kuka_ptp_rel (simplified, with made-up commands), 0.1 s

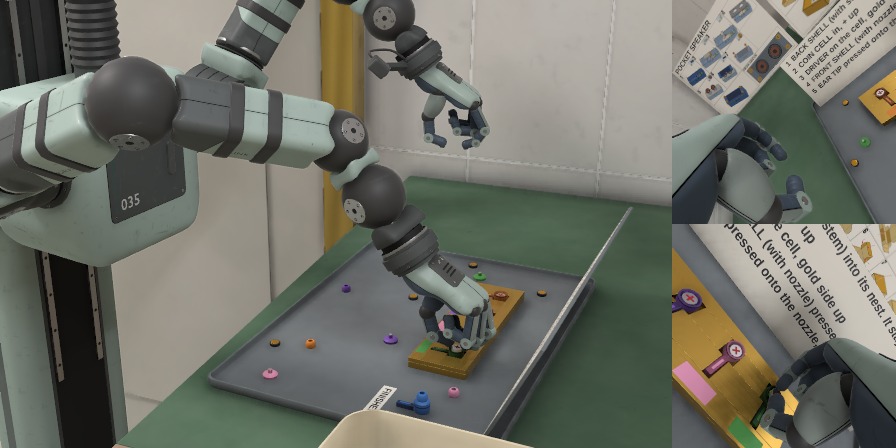R joints 119 6 57 80 50 1 -22, 606 -12 22, 0 0 -100, 99 16 0, 1, tips 14 29 90, 16 47 93, 5 36 58, -8 35 52. L joints 167 33 36 120 62 -14 -1, 462 252 168, -1 -1 -100, -94 -34 2, 10, tips 14 -23 91, 14 -56 92, 5 -36 62, -8 -34 55. Torso joints 518. Base. Camera 1019 -879 549, -52 78 -36, 84 55 -1

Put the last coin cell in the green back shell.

R: GRIP(0.0)
R: SET_thumb({thumb_x 0.0, thumb_y -0.8, thumb_z 1.9})
R: SET_index({index_x -0.4, index_y 1.7, index_z 1.4})
